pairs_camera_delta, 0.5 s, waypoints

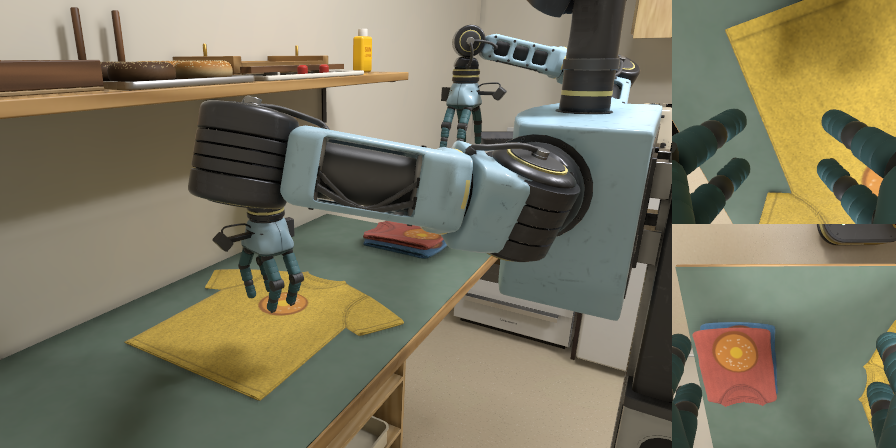R 291 -190 1173, 1 95 31, -54 27 -80, 112, tips 19 -66 131, 19 66 131, -19 66 131, -19 -66 131. L -109 116 842, 1 95 32, -64 -24 73, 46, tips 19 31 131, 19 -31 131, -19 -31 131, -19 31 131. Base. Camera 1315, -1 -95 -32

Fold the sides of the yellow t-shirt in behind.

R: position x=-4 y=+3 z=+1 rotation rx=-1.6 ry=-1.5 rz=+1.5 | L: position x=-54 y=+56 z=-17 rotation rx=-0.3 ry=-17.2 rz=-5.5 grip=-1 thumb thumb_x=+0 thumb_y=+0 thumb_z=+0 index index_x=+0 index_y=-1 index_z=+0 middle middle_x=+0 middle_y=-1 middle_z=+0 ring ring_x=+0 ring_y=+0 ring_z=+0 | base forward=+0 left=+0 turn_left=+0.0
